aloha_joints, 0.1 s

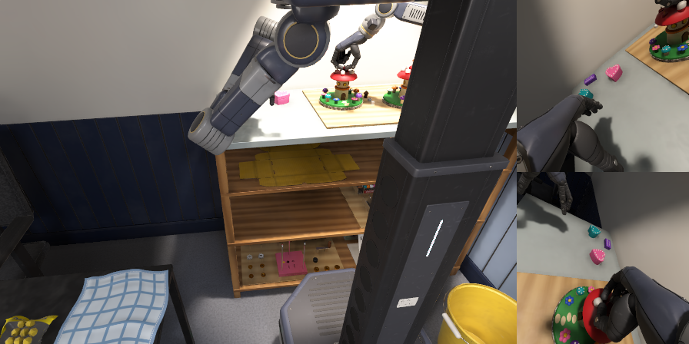R joints 36 80 -77 85 86 -65 -12, 545 -67 1003, 0 0 -100, 53 85 0, 0, tips 17 35 106, 19 55 108, 6 44 74, -10 40 66, -21 39 60. L joints 71 46 -73 130 36 -98 32, 407 234 975, 0 0 -100, -100 0 0, 96, tips 15 12 123, 21 -106 124, 4 -106 125, -13 -107 122, -28 -104 102. Torso joints 585. Base. Camera -532 367 1303, 83 -8 -55, -11 -99 -3
[1.242, 0.797, -1.274, 2.275, 0.630, -1.704, 0.561, 1.00, 0.015, 0.012, 0.123, 0.021, -0.106, 0.124, 0.004, -0.106, 0.125, -0.013, -0.107, 0.122, -0.028, -0.104, 0.102, 0.624, 1.394, -1.351, 1.482, 1.493, -1.134, -0.209, 0.00, 0.017, 0.035, 0.106, 0.019, 0.055, 0.108, 0.006, 0.044, 0.074, -0.010, 0.040, 0.066, -0.021, 0.039, 0.060, 0.585, 0.000, 0.000, 0.000]

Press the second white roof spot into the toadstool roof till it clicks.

[1.241, 0.798, -1.274, 2.275, 0.630, -1.704, 0.561, 1.00, 0.015, 0.012, 0.123, 0.021, -0.106, 0.124, 0.004, -0.106, 0.125, -0.013, -0.107, 0.122, -0.028, -0.104, 0.102, 0.627, 1.378, -1.360, 1.484, 1.481, -1.124, -0.213, 0.00, 0.017, 0.038, 0.106, 0.019, 0.051, 0.108, 0.006, 0.044, 0.075, -0.010, 0.040, 0.066, -0.021, 0.039, 0.059, 0.585, 0.000, 0.000, 0.000]
